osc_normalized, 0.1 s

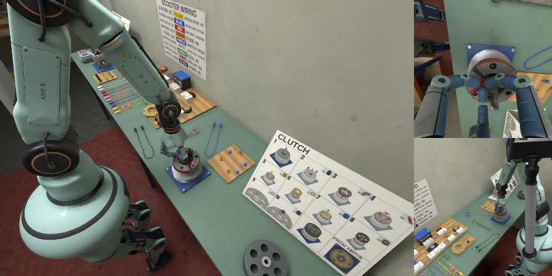R 303 -75 122, 0 -1 -100, 90 -43 0, 8, tips 0 -14 132, 10 6 132, -10 6 132. Base. Camera 109 -535 736, 41 55 -73, 79 -61 -2

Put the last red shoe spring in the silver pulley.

[0.001, -0.001, -0.008, -0.019, 0.009, 0.009, 0.92, 0.000, 0.000, 0.000, 0.000, 0.000, 0.000, 0.000, 0.000, 0.000, 0.000, 0.000, 0.000]
